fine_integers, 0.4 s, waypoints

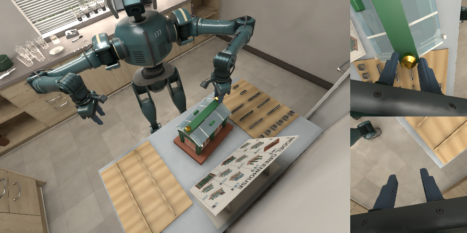R 371 -329 1093, 0 0 -100, 96 -27 0, 40. L 463 217 1034, -1 0 -100, -99 13 1, 34. Base. Camera 907 -94 1641, -58 11 -81, 36 93 -13
37074,-32950,109255,25044,18923,-8,4012,46312,21668,103368,20630,-23581,-78,3360,0,0,0

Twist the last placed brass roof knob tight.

37072,-32906,109174,25043,18921,24,4012,46310,21665,103391,16844,-26413,-70,1894,4,-19,1
